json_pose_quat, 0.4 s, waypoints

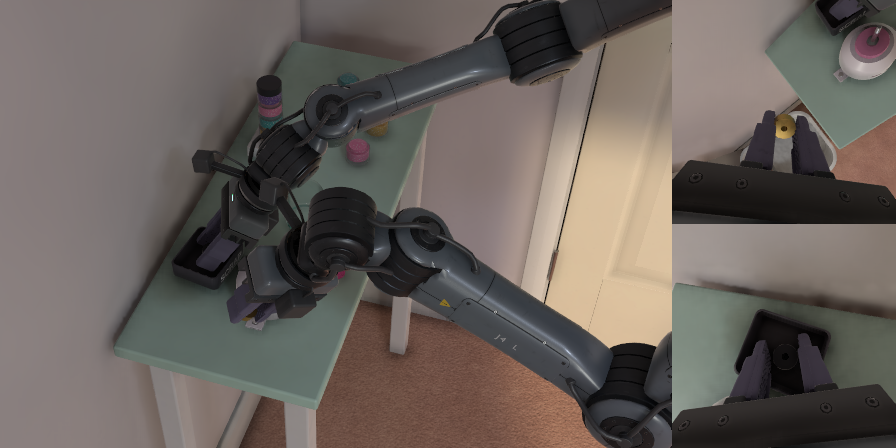R 727 -68 27, 55 14 -82, 25 -97 0, 33. L 608 142 172, 54 -10 -84, -74 -53 -41, 22. Base. Camera 374 882 1094, 12 -69 -71, -98 -18 1
{"right": {"position": [0.727, -0.068, 0.027], "rotation": [0.038, -0.947, -0.119, -0.297], "gripper": 0.033}, "left": {"position": [0.608, 0.142, 0.172], "rotation": [0.095, -0.832, 0.476, -0.268], "gripper": 0.022}, "base": [0.000, 0.000, 0.000]}

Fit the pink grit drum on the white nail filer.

{"right": {"position": [0.726, -0.069, 0.039], "rotation": [0.037, -0.947, -0.119, -0.297], "gripper": 0.032}, "left": {"position": [0.608, 0.142, 0.173], "rotation": [0.095, -0.833, 0.475, -0.269], "gripper": 0.000}}
